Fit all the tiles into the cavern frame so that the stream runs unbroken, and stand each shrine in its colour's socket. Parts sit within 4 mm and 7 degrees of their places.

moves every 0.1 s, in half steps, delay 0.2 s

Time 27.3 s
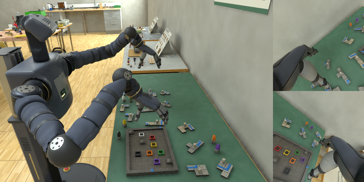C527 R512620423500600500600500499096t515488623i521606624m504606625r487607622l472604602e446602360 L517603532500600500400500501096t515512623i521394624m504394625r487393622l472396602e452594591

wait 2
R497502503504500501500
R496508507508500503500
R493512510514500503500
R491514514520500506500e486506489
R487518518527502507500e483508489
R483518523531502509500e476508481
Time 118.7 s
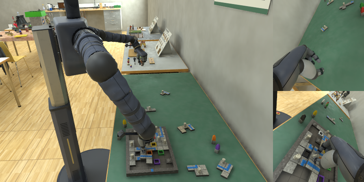C527 R505669431503600501498499600002t517534624i517558626m506545562r490543556l478541551e473551394 L507647668500600500430500571008t515470624i515436626m506457574r490460566l479461560e427579650

hold
R500500500
hold
hold
R500500500500496497500
R500502500501492493500
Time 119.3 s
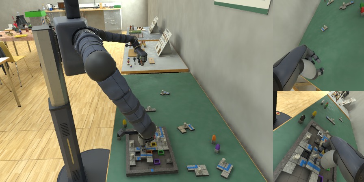C527 R505668431503600502498498600002t517534624i517558626m506545562r490543556l478541551e473551394 L507647668500600500430500571008t515470624i515436626m506457574r490460566l479461560e427579650

R500502500501492493500
R500502500501494496500
hold
R499500501500498500500
hold
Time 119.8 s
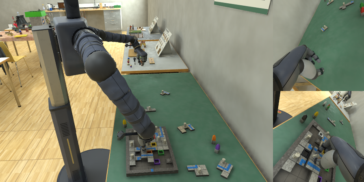C527 R505668431507600503492498600002t517534624i517558626m506545562r490543556l478541551e473551394 L507647668500600500430500571008t515470624i515436626m506457574r490460566l479461560e427579650

hold
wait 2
R499502499
R499504499500500497500
R500508500
R500510503
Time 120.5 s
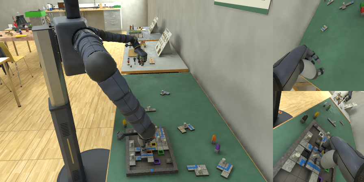C527 R505669431507600503492498600002t517534624i517558626m506545562r490543556l478541551e473551394 L507647668500600500430500571008t515470624i515436626m506457574r490460566l479461560e427579650

R500510503500498500500
R500508500
R500508500
R499506501
R499502501
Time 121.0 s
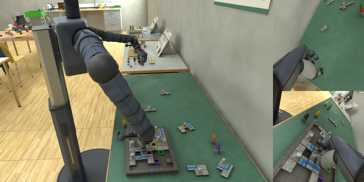C527 R505671432508600503491498600002t517534624i517558626m506545562r490543556l478541551e474553394 L507647668500600500430500571008t515470624i515436626m506457574r490460566l479461560e427579650

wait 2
Rt500509497i501491497
Rt499500500i500499500
Rt500498500i500502500
Rt500498500i500503500
Rt501497500i500503500
hold
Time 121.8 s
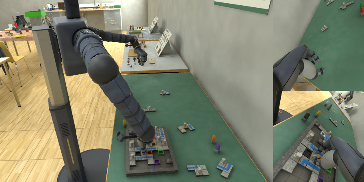C527 R505672432508600503491498600005t516532624i517560626m506545562r490543556l478541551e474554394 L507647668500600500430500571008t515470624i515436626m506457574r490460566l479461560e427579650

Rt500499500i499503500m500500502r500499501l500499501
Rt499500500r500497503l500499504
R500494500t498500500m500500505r500498506l500499503
R500482500m500497506l501499506
R500470503i499500500m500499507r500500503
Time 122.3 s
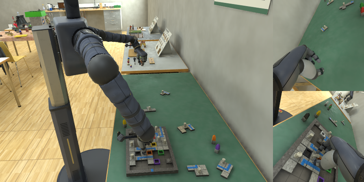C527 R505671432508600503491498600009t516530624i516564626m506545565r490540559l478540554e474553394 L507647668500600500430500571008t515470624i515436626m506457574r490460566l479461560e427579650

R503464511499498501500m500500505r500500502l501499504
R504470533499492501500m500501504r500500502l500500502
R507486561500486503500r500500502
R514498588500480503500m500500502r500500502l500500501
R516500608500476503500r500500502
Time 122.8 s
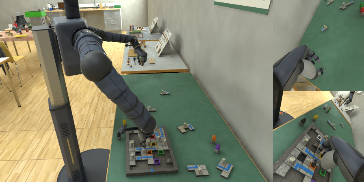C527 R506664439507600503485498599009t515530624i515564626m506543573r490540564l479539559e472551393 L507647668500600500430500571008t515470624i515436626m506457574r490460566l479461560e427579650

R515500617499474501500
R515500620499472501500
R518498620500472503500e578542544
R518498620499474501500e586538559
R518498620499474501500
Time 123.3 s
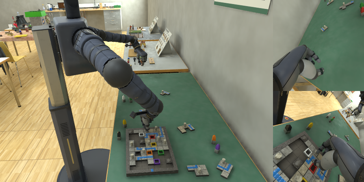C527 R509664468504600503463498593009t515530624i515564626m507543574r490540566l479539560e485559399 L507647668500600500430500571008t515470624i515436626m506457574r490460566l479461560e427579650

R516500622497472503500
R515500620497472503500
R518498620499472501500e577528601
R516500619499474501500e570522608
R516500619499474501500e560522615
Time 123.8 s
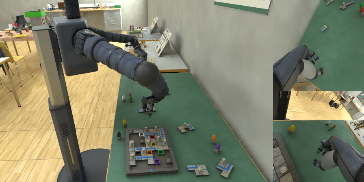C527 R514664504501600502438499578009t515530624i515564626m507543574r490540566l479539560e512570426 L507647668500600500430500571008t515470624i515436626m506457574r490460566l479461560e427579650

R513502608499476501500e545522608
R511508591500480500500e531522596
R508516562500486500500
R504522533500492500500
R501518513
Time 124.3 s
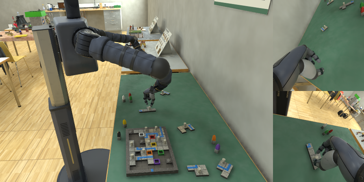C527 R517666530500600500424500565009t515530624i515564626m507543574r490540566l479539560e523575450 L507647668500600500430500571008t515470624i515436626m506457574r490460566l479461560e427579650

hold
R500502500
hold
R500500500
Re496508496
Re487528487
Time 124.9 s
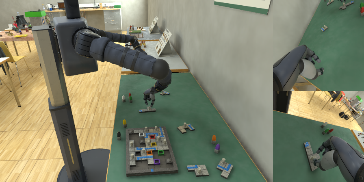C527 R517669533500600500423500563009t515530624i515564626m507543574r490540566l479539560e523579456 L507647668500600500430500571008t515470624i515436626m506457574r490460566l479461560e427579650

Re479542481
Re475546480
Re475546486
Re473548490
R500500500499498499500e470548493
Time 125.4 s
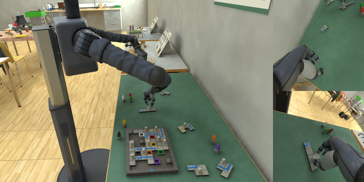C527 R517669533500600500423499563009t515530624i515564626m507543574r490540566l479539560e518589451 L507647668500600500430500571008t515470624i515436626m506457574r490460566l479461560e427579650

Re467548496
R500500500500500500500e467548498
Re466546500
Re465546504
Re462546510
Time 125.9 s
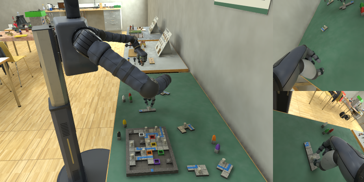C527 R517669533500600500422500563009t515530624i515564626m507543574r490540566l479539560e509602450 L507647668500600500430500571008t515470624i515436626m506457574r490460566l479461560e427579650

Re462546512
Re460546517
Re459546521
Re457542525
Re457538528
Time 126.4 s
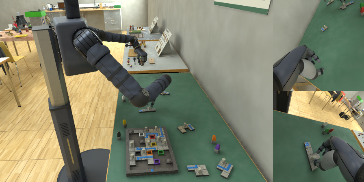C527 R517669533500600500422499563009t515530624i515564626m507543574r490540566l479539560e498615454 L507647668500600500430500571008t515470624i515436626m506457574r490460566l479461560e427579650

hold
hold
hold
R501522499499500499500
R503538500
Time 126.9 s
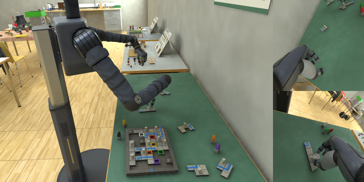C527 R517669533500600500422500563009t515530624i515564626m507543574r490540566l479539560e493620457 L507647668500600500430500571008t515470624i515436626m506457574r490460566l479461560e427579650

R500528500
hold
R500502500
R500500500
Rt500504500i501494500
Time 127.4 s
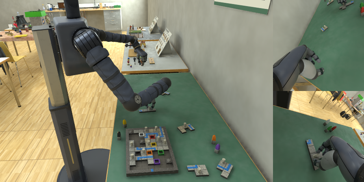C527 R518674533500600500422500563009t515530624i515564626m507543574r490540566l479539560e492620458 L507647668500600500430500571008t515470624i515436626m506457574r490460566l479461560e427579650

R500500500t500505500
R500502500t500505500i501493500
Rt500502500i501495500
Rt500506498i501492497l500500499
R500502500t501512496i502486495m500500497r500500497l501500497
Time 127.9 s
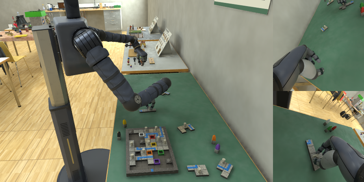C527 R518675533500600500422500563003t515533625i516560626m507543574r490540566l479539560e492620458 L507647668500600500430500571008t515470624i515436626m506457574r490460566l479461560e427579650

Rt502518493i503482492
Ri503484493m500500497r500500497
Ri503483493m500500497r500500497l501500497
R499498499m500500497
R500488494m500500497r500500497
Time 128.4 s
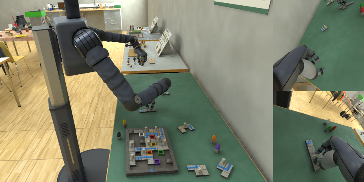C527 R518675533500600500422500563001t515534624i517558625m507544571r490540563l479539557e492620459 L507647668500600500430500571008t515470624i515436626m506457574r490460566l479461560e427579650

R500476486m500500497r500500497l500500498
R503454463500502500500
R503436438m500500497r500501498l500501498
R505438411e491480425
R506452393501502501500
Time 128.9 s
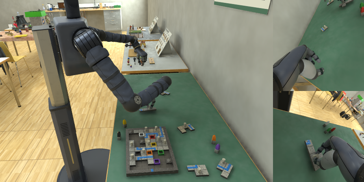C527 R518667527501600500423501563001t515534624i517558625m507544566r491540559l479539553e492618450 L507647668500600500430500571008t515470624i515436626m506457574r490460566l479461560e427579650

R508472385m500501498r499501499l500501499
R509490384
R508500383499502501500
R508500383r500501499l500501499
R508500383500502500500
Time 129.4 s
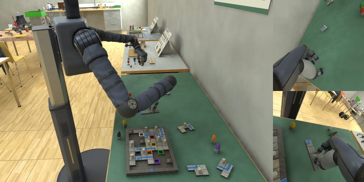C527 R520658497500600501424500564002t515534624i517558625m507545563r490541557l479541552e486609426 L507647668500600500430500571008t515470624i515436626m506457574r490460566l479461560e427579650

R508500383500502500500
R508500383500502500500r500502499
R508500383500502500500
R508500383499502501500
R508500383499502501500e482460467
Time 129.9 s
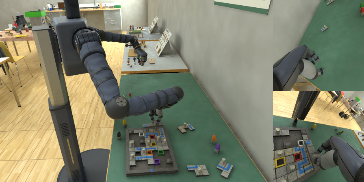C527 R523658465501600501425500566002t515534624i517558625m507545563r490543556l478542551e478595408 L507647668500600500430500571008t515470624i515436626m506457574r490460566l479461560e427579650

R508500383
R506500384500502500500
R508500385
R506504390499502501500
R506520407
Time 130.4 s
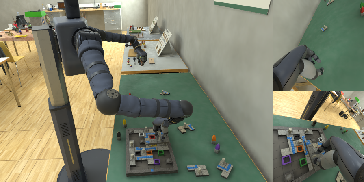C527 R525658435500600502426499568002t515534624i517558625m507545563r490543556l478542551e475586402 L507647668500600500430500571008t515470624i515436626m506457574r490460566l479461560e427579650

R506536426
R503538458t503517495
R502530482
R500522494
R500512500500500500500
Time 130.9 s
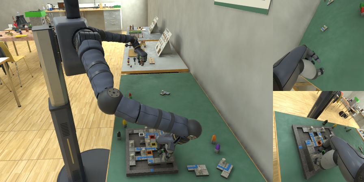C527 R527664413500600502427498569002t515534624i517558625m507545563r490543556l478542551e477587403 L507647668500600500430500571008t515470624i515436626m506457574r490460566l479461560e427579650

R499506501
R500502500
hold
hold
hold
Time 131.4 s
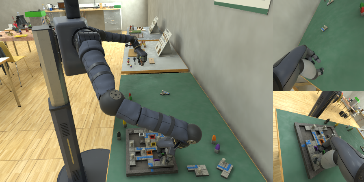C527 R527668412500600502427498569002t516534624i517558625m507545563r490543556l478542551e478589405 L507647668500600500430500571008t515470624i515436626m506457574r490460566l479461560e427579650

R500502503499502499500
R501506504497502497500
R500508503
R499510501
R500510500
R501510499
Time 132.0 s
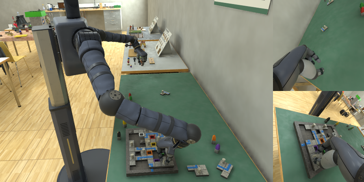C527 R527669412501600501428500569002t516534624i517558625m507545563r490543556l478542551e477590405 L507647668500600500430500571008t515470624i515436626m506457574r490460566l479461560e427579650

R501508499
R500508500
R500506500
hold
hold
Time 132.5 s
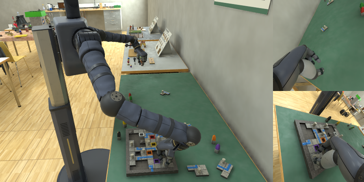C527 R527672412501600501428500569002t516534624i517558626m507545563r490543556l478542551e478592406 L507647668500600500430500571008t515470624i515436626m506457574r490460566l479461560e427579650

Rt502513496i501487496
Rt501504499i500495499
Rt500499500i500501500
Rt500498500i500502500
Rt500497500i500503500
Rt500497500i500503500
Rt500497500
Rt500499500m500500503r500498504l500499503
Ri499501500m500500505r500499503
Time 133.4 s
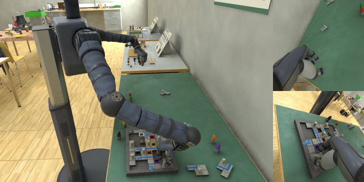C527 R527672412501600501428500569008t516531625i516562626m507545563r490543556l478542551e478592406 L507647668500600500430500571008t515470624i515436626m506457574r490460566l479461560e427579650

Ri499501499m500497506r500498507l501498506
R500498500m500499506r500499504l500499503
R500488500m499501504r500500504l500500503
R500478500m499501504r500500502l500500502
R500472503m500500502r500500502
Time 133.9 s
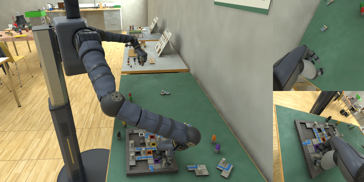C527 R527671412501600501428500569009t515530624i516564625m507543571r490541563l478540556e478591406 L507647668500600500430500571008t515470624i515436626m506457574r490460566l479461560e427579650

R503472509500502500500m500500502r500500502
R513482524500504500500m500500502r500500502l500500501
R525494545500508500500r500499501
R541500572500514500500m500500501r500499501
R552502592500516500500
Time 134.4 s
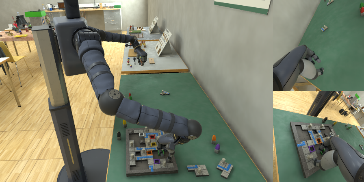C527 R530665418501600501430500571009t515530624i516564625m506543574r490541566l478540559e478590405 L507647668500600500430500571008t515470624i515436626m506457574r490460566l479461560e427579650

R556500602500518500500l501499501
R556500605500520500500
R557500606500520500500
R559500608500518500500
R557500606501518499500
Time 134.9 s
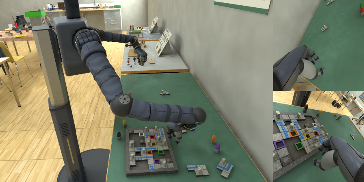C527 R545666445500600500444500583009t516530624i516564625m506543574r490540566l479539560e487600418 L507647668500600500430500571008t515470624i515436626m506457574r490460566l479461560e427579650

R559500605501520499500
R557500604499520499500
R555500601499518499500
R546504587501516499500
R536508568501512499500
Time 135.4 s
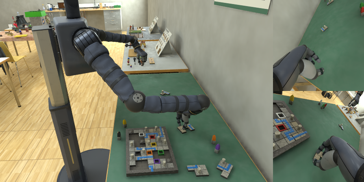C527 R559666472500600499458501591009t516530624i516564625m506543574r490540566l479539560e497605432 L507647668500600500430500571008t515470624i515436626m506457574r490460566l479461560e427579650

R524514541
R511516520499504499500
R503512506
hold
hold
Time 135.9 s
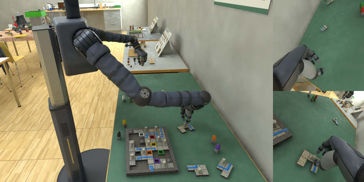C527 R566669485500600499465501594009t516530624i516564625m506543574r490540566l479539560e504606446 L507647668500600500430500571008t515470624i515436626m506457574r490460566l479461560e427579650

hold
R500520500
R499538499503498500500
R499528501
R500508500500500500500
hold
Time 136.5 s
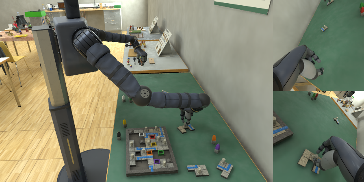C527 R566674485500600500464500593009t516530624i516564625m506543574r490540566l479539560e505606448 L507647668500600500430500571008t515470624i515436626m506457574r490460566l479461560e427579650

hold
R500500500t500504500i500497500
R500502500t500505500
Rt499505500i500496500
R500502500t499505500i500496500
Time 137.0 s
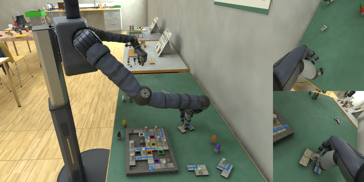C527 R566675485500600500465500594006t516532625i516563625m506543574r490540566l479539560e505607448 L507647668500600500430500571008t515470624i515436626m506457574r490460566l479461560e427579650

Rt499500500i500498500
Rt501506498i501495498m500500499r500500499l500500499
Rt502513495i502489496m500500497r500500497l500500498
Rt502518493i503485494l501500497
R500498500m500500497r500500497
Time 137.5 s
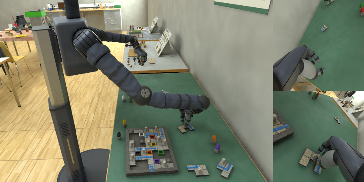C527 R566675485500600500465500594002t515535624i516560625m506544573r490540565l479539559e505607449 L507647668500600500430500571008t515470624i515436626m506457574r490460566l479461560e427579650

R499486499500504500500i502485494m500500497r500500497l501501497
R496470493500510500500m500500497r500500497
R490448484500524500500t502515495m500500497r500500497l500500498e468500439
R483432474500542500500m500500497r500500497l500500498e448500416
R475438466500556500500
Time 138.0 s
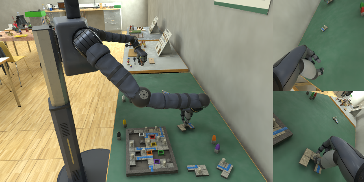C527 R565668484500600500474500596001t515536624i516560625m506544569r491540561l479540555e501607441 L507647668500600500430500571008t515470624i515436626m506457574r490460566l479461560e427579650

R469456460501566499500m500500497r500501497l500501498
R469478457503572500500
R471494459503572500500m500500497l500501498
R471500459501572499500r499501499
R471498459500572500500e417502461
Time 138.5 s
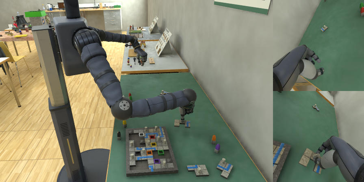C527 R558659473501600500535500594001t515536624i516560625m507544565r491541557l479541552e479607419 L507647668500600500430500571008t515470624i515436626m506457574r490460566l479461560e427579650

R471498459500572500500m500501499r499502499l500501499e420510478
R471502459500574500500e421520494
R471502459500574500500e421532511
R471500459500572500500e425542529
R471500456500572500500
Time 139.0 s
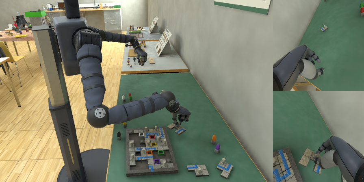C527 R550658461501600500587499550001t515536624i516560625m507545563r490543556l478542550e457611414 L507647668500600500430500571008t515470624i515436626m506457574r490460566l479461560e427579650

R471502456500574500500
R471502459499574501500
R471504459499574501500
R471504459499574501500
R471502459499572501500
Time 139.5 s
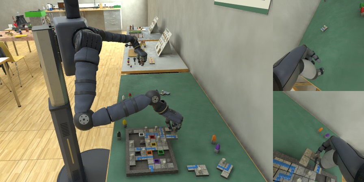C527 R542658449502600500598498483001t515536624i516560625m507545563r490543556l478542550e441623429 L507647668500600500430500571008t515470624i515436626m506457574r490460566l479461560e427579650

R472502460500572503500
R471502462500574503500
R471504462499574501500e515522558
R471504462500572503500e521512527
R471504462500572503500e530508516
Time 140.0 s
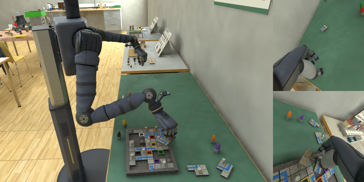C527 R534658437502600499564498424001t515536624i516560625m507545563r490543556l478542550e439631447 L507647668500600500430500571008t515470624i515436626m506457574r490460566l479461560e427579650

R473506462500570503500e534504506
R478522469500562503500e530504510
R482536476500550503500
R489538486501532501500
R494532494501516501500
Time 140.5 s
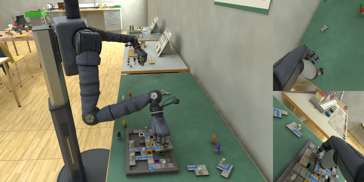C527 R527662427500600498510498400001t515536624i516560625m507545563r490543556l478542550e445633451 L507647668500600500430500571008t515470624i515436626m506457574r490460566l479461560e427579650

R499522499
R500514500
R500508500
hold
hold
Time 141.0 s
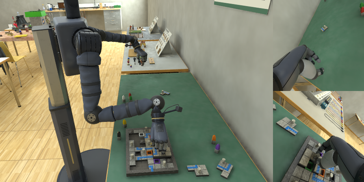C527 R526668426500600499503499400001t515536624i516560625m507545563r490543556l478542550e445633453 L507647668500600500430500571008t515470624i515436626m506457574r490460566l479461560e427579650

hold
R499498501500498500500
R497498503501496499500
R499502504503496500500
R499506501
R500508500
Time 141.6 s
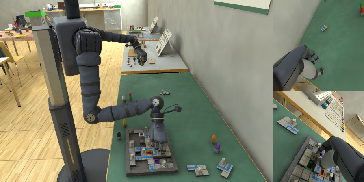C527 R526668426500600500505500400001t515536624i516560625m507545563r490543556l478542550e444633453 L507647668500600500430500571008t515470624i515436626m506457574r490460566l479461560e427579650

R500510500
R501510499e496498493
R500510500e496496484
R500510500e496496482
R500510500e497496483
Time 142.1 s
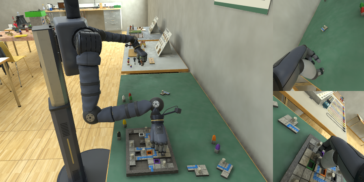C527 R526671426500600500505500400001t515536624i516560625m507545563r490543556l478542550e444633451 L507647668500600500430500571008t515470624i515436626m506457574r490460566l479461560e427579650

R500506500e497496486
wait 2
Rt502512496i502489496
Rt501504499i501496499
Rt500499500i500501500
Rt500498500i500502500
Rt500498500
hold
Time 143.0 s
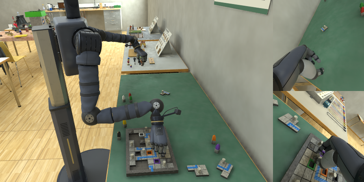C527 R526672426500600500505500400004t515534624i516562625m507545563r490543556l478542550e444632449 L507647668500600500430500571008t515470624i515436626m506457574r490460566l479461560e427579650

hold
R500490500
R501476499500498500500
R507466496499496499500
R514464492500492500500t500497500m500500502r500498502l500499501
R534476478500480500500m500500504r500498506l501498505
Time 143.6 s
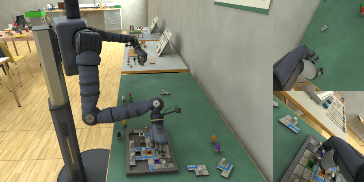C527 R526669426500600500506500400005t515533624i516562625m507545563r490543556l478542550e444632448 L507647668500600500430500571008t515470624i515436626m506457574r490460566l479461560e427579650

R557492464500466500500i500501500m500499504r500500505l500498504
R577500452500456500500m500499507r500499503l501499506
R592500445500448500500t500499500m500500505r500500502
R597498441501444499500r500500502l501500504e546462430
R595500443501444499500m500500502r500500502l500500502e547456434
